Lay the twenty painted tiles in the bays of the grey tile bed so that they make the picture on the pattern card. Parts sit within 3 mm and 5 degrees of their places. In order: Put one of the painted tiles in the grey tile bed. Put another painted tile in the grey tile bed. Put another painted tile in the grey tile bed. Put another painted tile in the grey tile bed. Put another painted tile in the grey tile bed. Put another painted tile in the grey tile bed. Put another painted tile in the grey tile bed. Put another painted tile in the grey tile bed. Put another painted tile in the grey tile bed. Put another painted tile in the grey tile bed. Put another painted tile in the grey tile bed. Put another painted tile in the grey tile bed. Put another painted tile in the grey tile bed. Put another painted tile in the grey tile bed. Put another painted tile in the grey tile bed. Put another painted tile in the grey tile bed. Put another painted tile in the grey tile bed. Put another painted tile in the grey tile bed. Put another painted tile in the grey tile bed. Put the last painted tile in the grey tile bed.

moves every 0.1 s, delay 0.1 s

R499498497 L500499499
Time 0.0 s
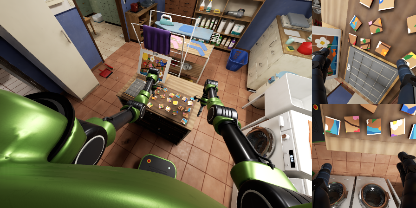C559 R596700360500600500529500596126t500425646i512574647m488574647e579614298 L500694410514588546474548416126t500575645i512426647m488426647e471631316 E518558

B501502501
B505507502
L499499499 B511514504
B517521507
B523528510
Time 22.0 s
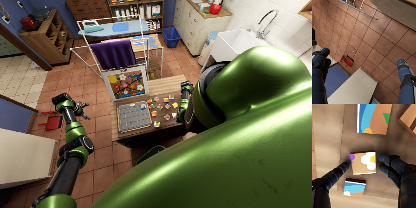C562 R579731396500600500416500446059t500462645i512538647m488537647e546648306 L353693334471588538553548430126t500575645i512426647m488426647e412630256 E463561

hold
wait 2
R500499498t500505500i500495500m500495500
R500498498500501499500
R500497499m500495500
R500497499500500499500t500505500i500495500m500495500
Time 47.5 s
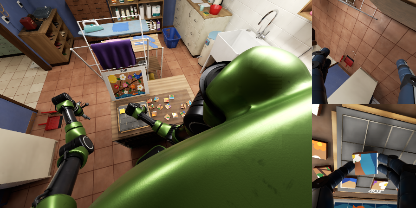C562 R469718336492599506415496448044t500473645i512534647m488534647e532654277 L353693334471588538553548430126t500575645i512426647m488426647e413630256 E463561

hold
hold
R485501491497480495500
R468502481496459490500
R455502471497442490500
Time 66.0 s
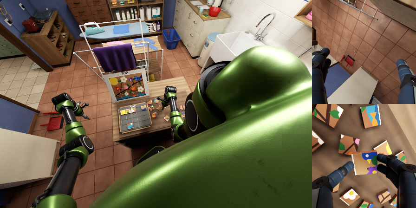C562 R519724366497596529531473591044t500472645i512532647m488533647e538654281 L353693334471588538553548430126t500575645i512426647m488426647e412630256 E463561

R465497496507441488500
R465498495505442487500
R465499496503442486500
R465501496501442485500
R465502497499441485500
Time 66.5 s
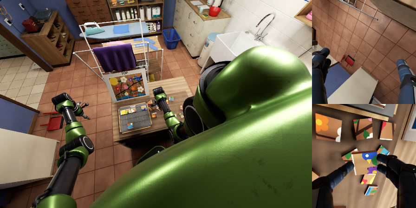C562 R505723365487594531449467580044t500472645i512532647m488533647e535654281 L353693334471588538553548430126t500575645i512426647m488426647e412630256 E463561

R464503497497441484500
R464505497493441483500
R463506497490441482500
R464507498488440483500
R464507497487440484500
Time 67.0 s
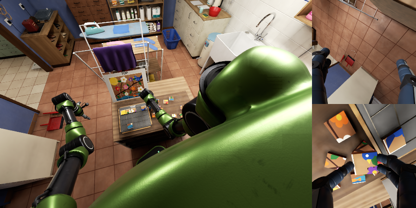C562 R490726363491599513402489514044t500472645i512532647m488533647e528653288 L353693334471588538553548430126t500575645i512426647m488426647e412630256 E463561

R464505497491439488500
R465502496495439493500
R465500495499439498500
R466499495500440500500
R466499495501440501500
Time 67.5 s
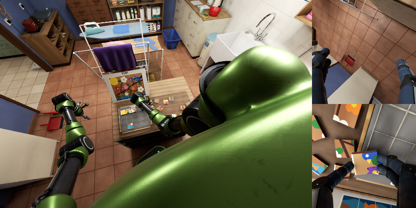C562 R476727362501600500425500434044t500472645i512532647m488533647e521651291 L353693334471588538553548430126t500575645i512426647m488426647e413630256 E463561

R466500496501440501500
R466502496501441501500
R468504497500444501500
R473507498500453501500
R480509498500464501500
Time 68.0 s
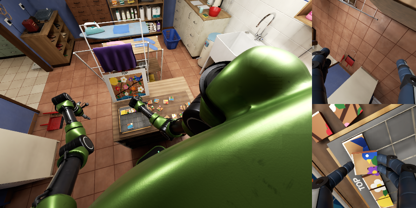C562 R461728361501600500498500400044t500472645i512532647m488533647e523652286 L353693334471588538553548430126t500575645i512426647m488426647e412630256 E463561

R488507498501478502500
hold
hold
R500499499500499501500
hold
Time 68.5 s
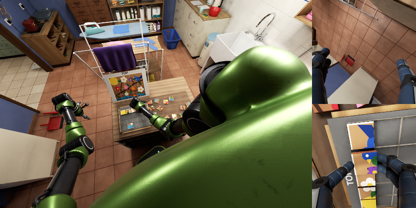C562 R457731360500600501524501403044t500472645i512532647m488533647e523652286 L353693334471588538553548430126t500575645i512426647m488426647e412630256 E463561

hold
hold
R500499501
R500500502499500499500
R500505502
R500510500
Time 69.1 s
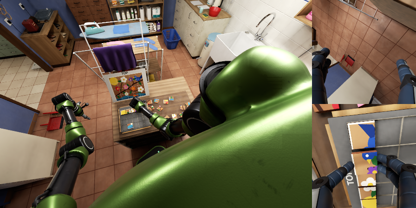C562 R457731361500600500524500403044t500472645i512532647m488533647e523652287 L353693334471588538553548430126t500575645i512426647m488426647e412630256 E463561

R500511499
R500509499
R501505499
hold
hold
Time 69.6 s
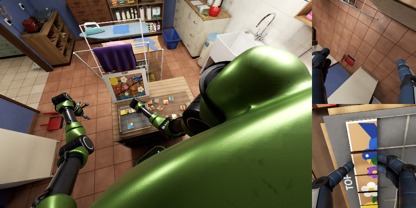C562 R457735361501600500524499403044t500472645i512532647m488533647e521652288 L353693334471588538553548430126t500575645i512426647m488426647e412630256 E463561

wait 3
R501499500
hold
hold
R501499500500501500500t500504499i500496499m500496499
Rt500499500i500499500m500499500
Rt500498500i500502500m500502500
R501498499t500498500i500503500m500503500
R501492499t500497500i500504500m500504500
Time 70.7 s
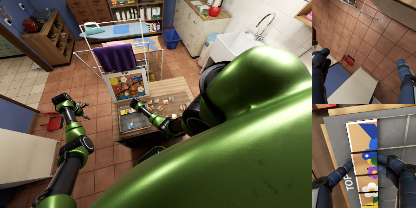C562 R457735361501600500524499403046t500470645i512533647m488533647e521652288 L353693334471588538553548430126t500575645i512426647m488426647e412630256 E463561

R502485500t500490500i500508500m500508500
R511480507500499500500t500489500
R521480517t500491500m500504500
R534485528500499501500i500502500
R543492536500499501500
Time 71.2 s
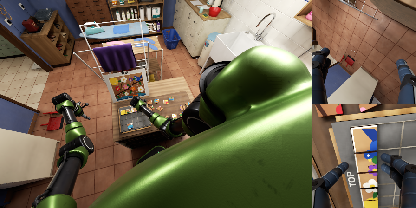C562 R459730363501600500524499403065t500460645i512541647m488541647e523652287 L353693334471588538553548430126t500575645i512426647m488426647e412630256 E463561

R550500541500498501500
R551507542
R546514538
R538518531501499500500
R524514519
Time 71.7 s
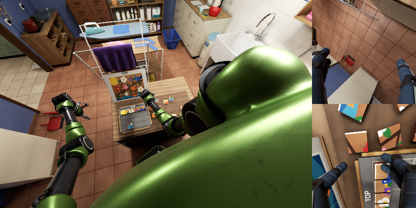C562 R477730379500600499526499403066t500458645i512542647m488541647e527652291 L353693334471588538553548430126t500575645i512426647m488426647e412630256 E463561

R513508509
hold
hold
hold
hold
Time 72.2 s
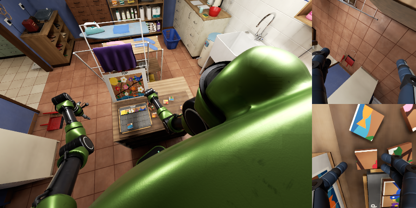C562 R484734384500600500527500404066t500458645i512542647m488541647e527651294 L353693334471588538553548430126t500575645i512426647m488426647e412630256 E463561

R501500496
R501501494
R501507493
R500513495
R500515497
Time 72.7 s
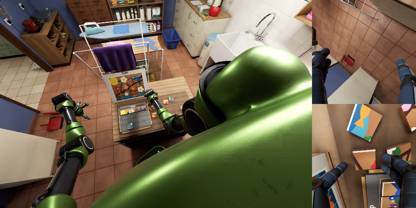C562 R484735383500600500527500404066t500458645i512542647m488541647e527652293 L353693334471588538553548430126t500575645i512426647m488426647e412630256 E463561

R500511499
R501506500
hold
hold
R501500498
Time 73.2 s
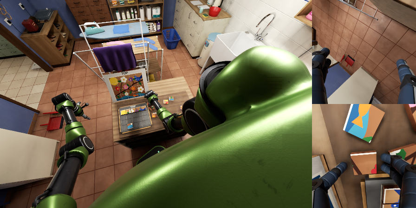C562 R484739383500600500527500404066t500458645i512541647m488541647e527651295 L353693334471588538553548430126t500575645i512426647m488426647e412630256 E463561

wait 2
R500500499501501500500t500505500i500495500m500495500
hold
Rt500505500i500495500
R500500500501500500500t500505500i500495500m500495500
Rt500505500i500495500m500495500
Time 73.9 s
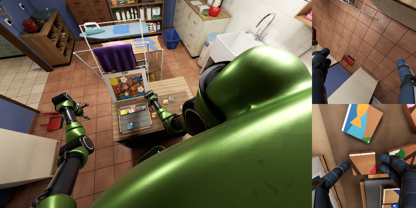C562 R484739383500600500526500403059t500462645i512538647m488539647e527651295 L353693334471588538553548430126t500575645i512426647m488426647e412630256 E463561

Rt500505500i500495500
Rt500505500i500495500m500495500
Rt500505500i500495500
Rt500505500i500495500
R500499500t500505500i500495500m500500499
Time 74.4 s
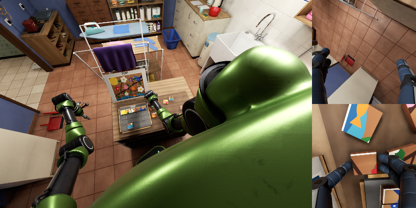C562 R484739383500600500526500403051t500469645i512535647m488538647e526651295 L353693334471588538553548430126t500575645i512426647m488426647e412630256 E463561

R500492500t500505500i500494500
R499483499500501500500t500501500i500499500m500499500
R495473495500508500500t500503499i500497499m500497500
R489469488499517500500t500507498i500494498m500494500
R481472479499530500500t500509497i500492498m500493499
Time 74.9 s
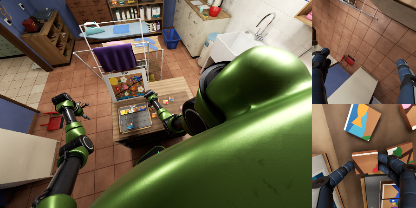C562 R483735382500600500524500403047t500472646i512535647m488537646e527652293 L353693334471588538553548430126t500575645i512426647m488426647e412630255 E463561

R474479473498541500500
R468488468497550501500t500508498i500490498m500495499
R465494467497555501500i500488498m500498500
R464498465497557501500
R463499465497557501500
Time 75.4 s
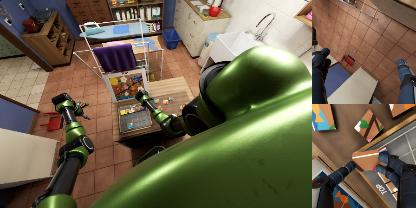C562 R473727372498600497469496405041t500475645i512535647m488530646e522651292 L353693334471588538553548430126t500575645i512426647m488426647e412630256 E463561

R464499464497557502500
R464499463498558503500
R464499462498558503500
R464499462498558504500
R464498462499557507500
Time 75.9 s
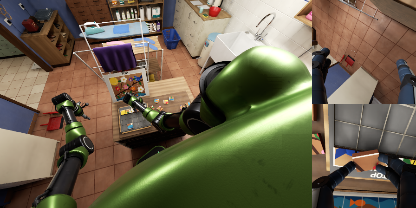C562 R458727357492600498410492457041t500475645i512535647m488530646e510647296 L353693334471588538553548430126t500575645i512426647m488426647e412630256 E463561

R465497462501557510500
R465497461501557511500
R465498461499557509500
R464500461497557506500
R463502462496557503500
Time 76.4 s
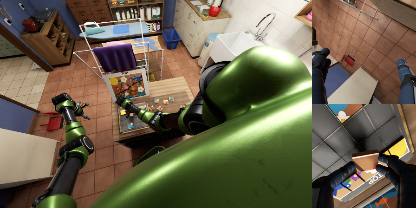C562 R443727342483598511408480535041t500475645i512535647m488530646e506646295 L353693334471588538553548430126t500575645i512426647m488426647e413630256 E463561

R463504463496556501500
R465505465497553500500
R471506470498545500500
R478506476499535501500
R487504485499522502500
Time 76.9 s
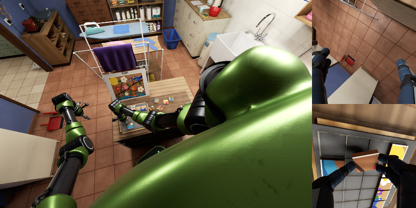C562 R429729328493598519458480589041t500475645i512535647m488530646e498642294 L353693334471588538553548430126t500575645i512426647m488426647e413630256 E463561

hold
R499500497
hold
hold
hold
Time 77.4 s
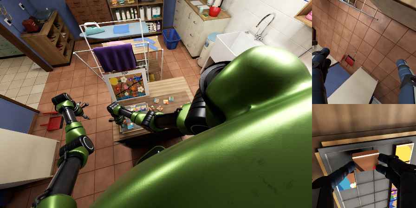C562 R425730325496598519476481595041t500475645i512535647m488530646e496642294 L353693334471588538553548430126t500575645i512426647m488426647e413630256 E463561

hold
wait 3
R503499499500504501500
R505499498499509503500
R507499498498512504500
R507499498497512504500
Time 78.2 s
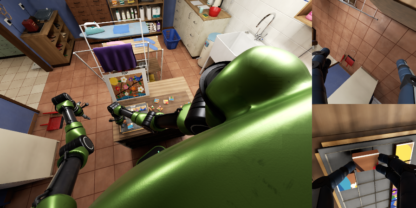C562 R426730324495598519479481596041t500475645i512535647m488530646e498642293 L353693334471588538553548430126t500575645i512426647m488426647e413630256 E463561

R506503498498509503500
R503507499
R502509499
R501508500
hold
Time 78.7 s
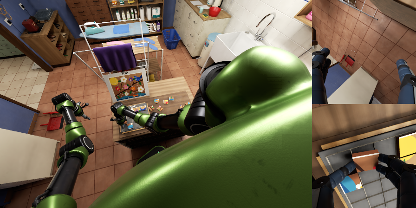C562 R427732324494598517492483598041t500475645i512535647m488530646e501644293 L353693334471588538553548430126t500575645i512426647m488426647e412630256 E463561

hold
hold
Rt500507499m500496500
Rt500507499m500495500
Ri500498500
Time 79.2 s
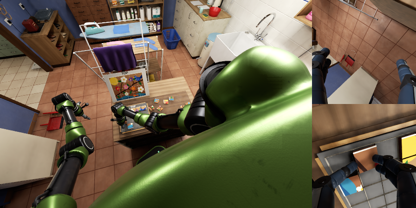C562 R427733324494598517491483598030t500479644i512524645m488529646e501644293 L353693334471588538553548430126t500575645i512426647m488426647e413630256 E463561

R501500501t500507498i500497500m500496499
hold
R501499500500500500500t500507498i500498500m500497499
Rt500507499m500498500
hold
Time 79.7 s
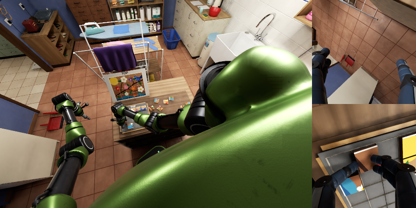C562 R427733324494598517491483598024t500481644i512521645m488524645e501644293 L353693334471588538553548430126t500575645i512426647m488426647e412630256 E463561

Rt500506499i500498500m500498500
hold
hold
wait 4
R501485502500492500500
R502471502500483500500t500501500i500504501m500502501
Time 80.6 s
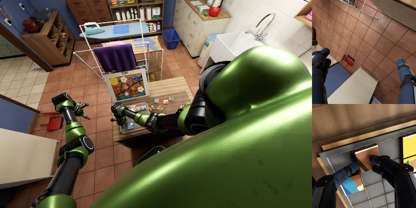C562 R427733323494598516491483598021t500483644i512519645m488523645e501644293 L353693334471588538553548430126t500575645i512426647m488426647e412630256 E463561

R502465502502469502500t500489501i500511502m500508501
R503470500503459505500t500480502i500516502m500512501
R503479499507451507500t500481501m500511501
R503486498509446508500i500508500
R502493499509444504500
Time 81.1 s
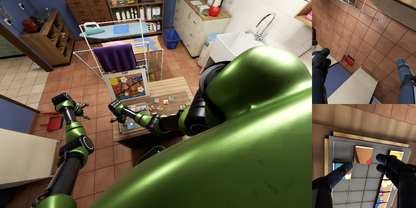C562 R428722324480597515447477581050t500467645i512533647m488534647e504646290 L353693334471588538553548430126t500575645i512426647m488426647e413630256 E463561

R501496499508444499500t500498500
R501498500508444495500
R500499500508444493500
R500501500507444489500
R500502500505444486500
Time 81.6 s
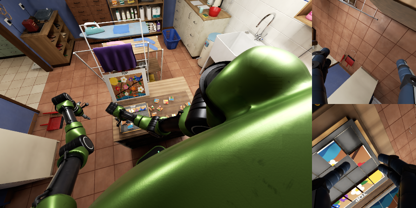C562 R428721324473596506405473516055t500464645i512535647m488535647e504646288 L353693334471588538553548430126t500575645i512426647m488426647e413630256 E463561

R499504499502444483500
R500505499501444482500
R500503499501444485500
R501501500503444491500
R501500499503443496500
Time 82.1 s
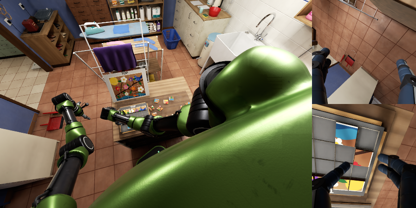C562 R427722324495600495420493441055t500464645i512535647m488535647e495642288 L353693334471588538553548430126t500575645i512426647m488426647e413630256 E463561

R502500499504443498500
R502501499504445499500
R502502499504448500500
R502503499503456501500
R501503499503466501500
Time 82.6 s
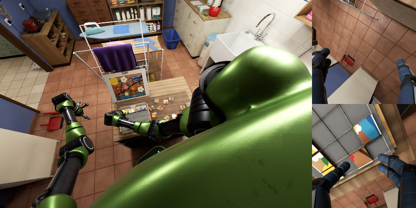C562 R427723324500600498485498401055t500464645i512535647m488535647e504647283 L353693334471588538553548430126t500575645i512426647m488426647e412630256 E463561

R501502500502479501500
hold
R501500500
hold
hold
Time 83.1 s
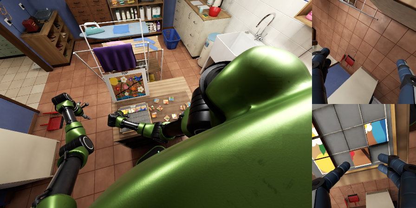C562 R427724324500600500509500400055t500464645i512535647m488535647e510650281 L353693334471588538553548430126t500575645i512426647m488426647e412630256 E463561

hold
hold
hold
R502499499
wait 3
R513500501500503500500t500496500i500504500m500504500
R526501503500506500500t500494500i500506500m500506500
R546502506500511500500
R559501508500514500500
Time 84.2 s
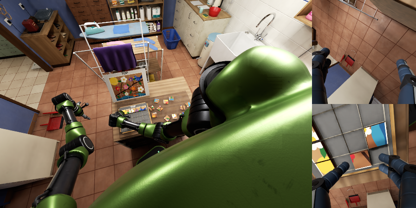C562 R431724324500600500506500400060t500461645i512538647m488538647e513651280 L353693334471588538553548430126t500575645i512426647m488426647e413630256 E463561

R571502509500517500500
R577502510500518500500
R580503510500519500500
R580503510500519499500
R580503510500520499500
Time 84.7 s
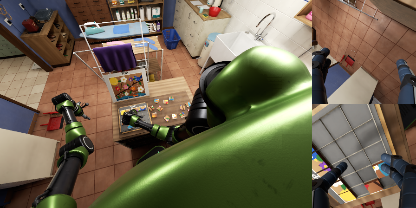C562 R458725328499600500484500401066t500458645i512541646m488541647e533654275 L353693334471588538553548430126t500575645i512426647m488426647e412630256 E463561

R580502510500519499500
R580502510500519499500
R580502510500519499500
R580504510500520499500
R580505510501520499500
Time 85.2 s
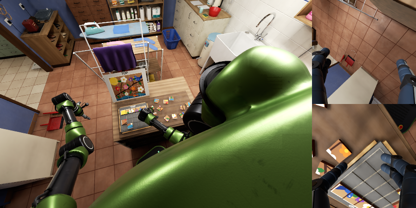C562 R490726333500600499458499409066t500458645i512541646m488541647e549654264 L353693334471588538553548430126t500575645i512426647m488426647e412630256 E463561

R578508509501519499500
R573510509501517499500
R562516507500514499500
R548519506500511499500
R530516503501507499500
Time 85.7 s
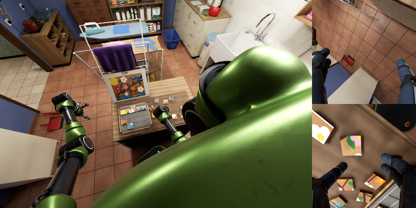C562 R521730338499600499436499423066t500458645i512541646m488541647e550652251 L353693334471588538553548430126t500575645i512426647m488426647e412630256 E463561

hold
hold
R501500500
hold
hold
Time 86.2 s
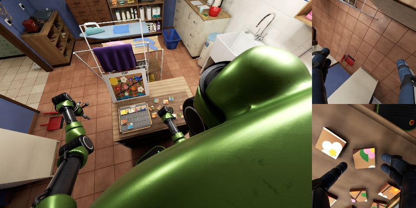C562 R528734339500600500431500428066t500458645i512541646m488541647e548652250 L353693334471588538553548430126t500575645i512426647m488426647e412630256 E463561

hold
hold
R500500500
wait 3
R501500498
R501502496500499500500
R502508496
R501514497
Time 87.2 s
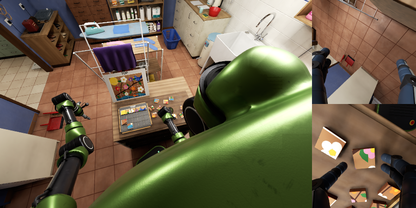C562 R528734338500600500431500427066t500458645i512541646m488541647e548652250 L353693334471588538553548430126t500575645i512426647m488426647e412630256 E463561

R501514499
R500511499
R500506499
hold
R501501499
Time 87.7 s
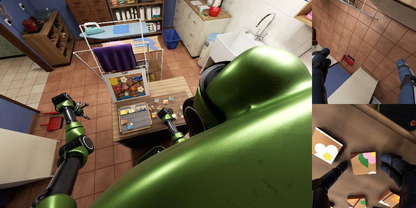C562 R528739338500600500432500427066t500458645i512541646m488541647e548652251 L353693334471588538553548430126t500575645i512426647m488426647e412630256 E463561

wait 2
Rt500504500i500496500m500496500
Rt500505500i500495500m500495500
Rt500505500
R501501499500500500500t500505500i500495500m500495500
Rt500505500i500495500m500495500
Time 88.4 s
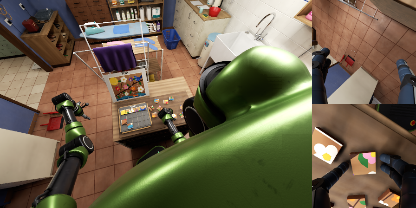C562 R528739338500600500432500427060t500462645i512538647m488540647e548652251 L353693334471588538553548430126t500575645i512426647m488426647e412630256 E463561

Rt500505500i500495500m500495500
R501501500t500505500i500495500m500501500
Rt500505500i500495500m500501500
Rt500505500i500495500
R501500499t500505500i500495500
R500493499t500505500i500495500
